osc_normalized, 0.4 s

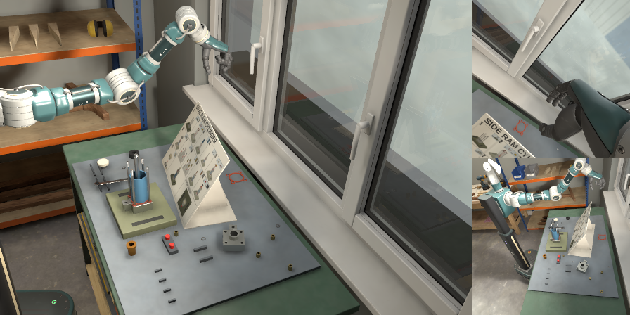R 331 -771 1231, -2 -7 -100, 44 -90 5, 44, tips 15 17 125, 24 76 126, 7 76 125, -10 40 66, -21 39 60. Base. Camera -1251 -705 1920, 83 -8 -56, -6 -100 6

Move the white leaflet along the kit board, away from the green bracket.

[-0.572, 0.042, -0.402, 0.454, 0.094, -0.288, 0.10, 0.000, 0.000, 0.000, 0.000, 0.000, 0.000, 0.000, 0.000, 0.000, 0.000, 0.000, 0.000, 0.000, 0.000, 0.000, 0.000, 0.000, 0.000]
